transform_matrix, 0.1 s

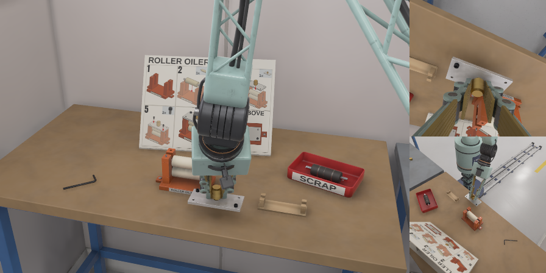R 536 -444 84, 16 -52 -84, 95 31 0, 25. Camera 301 475 721, 25 -85 -46, -96 -28 0
matrix: -0.258 0.952 0.165 0.536 0.799 0.306 -0.518 -0.444 -0.543 -0.002 -0.839 0.084; gripper: 0.025

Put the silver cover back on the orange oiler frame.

matrix: -0.256 0.952 0.166 0.562 0.798 0.305 -0.520 -0.471 -0.546 -0.001 -0.838 0.125; gripper: 0.000
